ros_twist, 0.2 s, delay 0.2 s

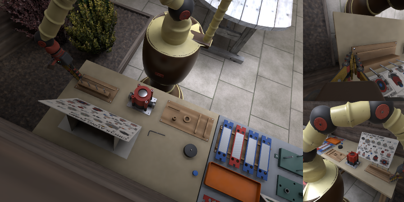R 440 -443 828, 0 37 -93, 0 93 37, 1. Base. Camera 827 124 1756, -41 -9 -91, -39 92 8

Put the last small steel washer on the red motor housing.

twist: {linear: {x: -0.001, y: 0.000, z: 0.007}, angular: {x: 0.00, y: 0.00, z: 0.00}}
gripper: {position: 0.000}
cmd_vel: {linear: {x: 0.000, y: 0.000}, angular: {z: 0.00}}
